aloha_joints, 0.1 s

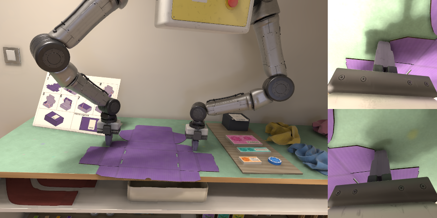R joints -18 20 -61 97 -7 -71 78, 64 -67 12, 0 -1 -100, -23 -97 1, 0. L joints -13 49 -52 99 20 -53 39, 155 316 12, 0 1 -100, -23 -97 -1, 0. Torso joints 752. Base. Camera -795 321 466, 93 -25 -29, -24 -97 7
[-0.223, 0.848, -0.911, 1.723, 0.345, -0.921, 0.689, 0.00, -0.321, 0.348, -1.059, 1.686, -0.127, -1.239, 1.364, 0.00, 0.752, 0.000, 0.000, 0.000]

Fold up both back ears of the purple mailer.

[-0.212, 0.836, -0.915, 1.737, 0.342, -0.946, 0.687, 0.00, -0.326, 0.358, -1.051, 1.703, -0.124, -1.243, 1.366, 0.00, 0.752, 0.000, 0.000, 0.000]
